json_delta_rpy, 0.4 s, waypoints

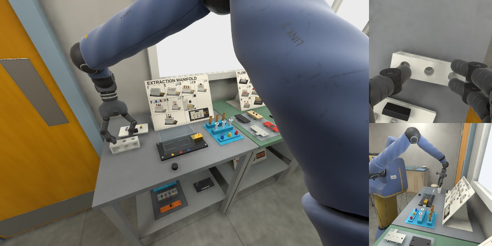R 610 287 987, -15 -5 -99, -50 87 3, 54, tips 0 -39 177, 15 38 178, -15 38 178. Base. Head -1 34. Camera 144 -2 1377, 82 -2 -57, -2 -100 0

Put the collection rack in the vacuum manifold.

{"arm": {"position": {"x": -1.6, "y": 0.2, "z": -17.7}, "rotation": {"roll": 0.0, "pitch": 0.0, "yaw": 0.5}, "grip": 0.36, "thumb": {"thumb_x": 0.0, "thumb_y": -0.3, "thumb_z": 0.1}, "index": {"index_x": 0.0, "index_y": 0.4, "index_z": 0.1}, "middle": {"middle_x": 0.0, "middle_y": 0.4, "middle_z": 0.1}}, "head": {"pan": 0.1, "tilt": 0.0}}
